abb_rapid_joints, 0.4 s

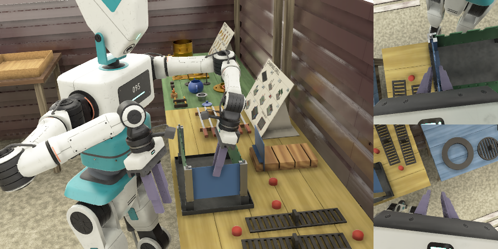R joints 92 78 -74 124 -89 95 45, 404 -339 273, 24 1 -97, 1 -100 0, 34. L joints 94 22 -100 91 -72 80 -84, 413 34 157, -23 -13 -97, -49 87 0, 22. Torso joints 390. Base. Camera 860 -1118 920, -39 82 -43, 91 40 -6
T_ROB_R: MoveAbsJ [92.2,78.0,-73.8,124.1,-89.1,95.1,45.0], vmax, fine, tool0;
T_ROB_R: g_MoveTo 33.9;
T_ROB_L: MoveAbsJ [93.5,21.7,-99.7,91.0,-71.7,79.7,-84.3], vmax, fine, tool0;
T_ROB_L: g_MoveTo 21.8;
Set_torso [390.3];
Set_base [0.0,0.0,0.0];

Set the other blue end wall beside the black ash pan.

T_ROB_L: MoveAbsJ [95.9,22.1,-97.9,91.3,-69.7,82.4,-83.8], vmax, fine, tool0;
T_ROB_L: g_MoveTo 25.7;
